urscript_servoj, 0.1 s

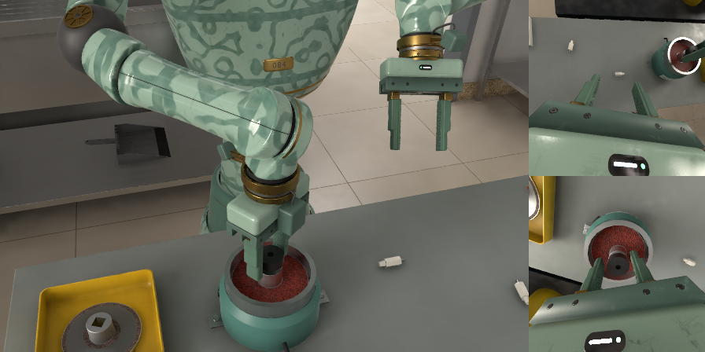R joints 68 18 -74 65 -149 106 154, 541 -131 107, 0 -1 -100, -60 80 -1, 46. L joints 84 44 -102 126 61 -80 -78, 452 125 194, 56 -17 -81, -27 -96 2, 58. Torso joints 439. Camera 1012 -268 620, -77 21 -61, 26 96 1
servoj([1.1785, 0.3121, -1.2858, 1.1368, -2.6005, 1.8425, 2.6933]) # right
rq_move(147) # right
servoj([1.4662, 0.7689, -1.7832, 2.2006, 1.0599, -1.4045, -1.3544]) # left
rq_move(121) # left
set_torso([0.439])

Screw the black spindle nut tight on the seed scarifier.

servoj([1.1846, 0.3100, -1.2919, 1.1331, -2.5923, 1.8386, 2.6607]) # right
servoj([1.4664, 0.7682, -1.7833, 2.2011, 1.0600, -1.4059, -1.3530]) # left
